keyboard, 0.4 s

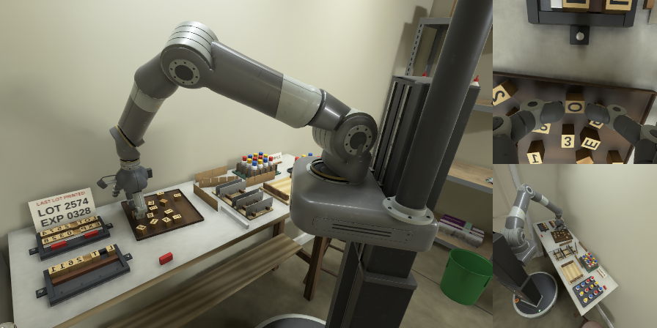R -354 541 797, -4 100 4, -63 -6 78, 24, tips 0 -25 158, 30 124 157, 0 23 160, -30 124 157. Base. Camera 571, 2 39 92, 100 -6 0

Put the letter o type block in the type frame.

> f1 x9 thumb 0 5 1 middle 0 -6 0
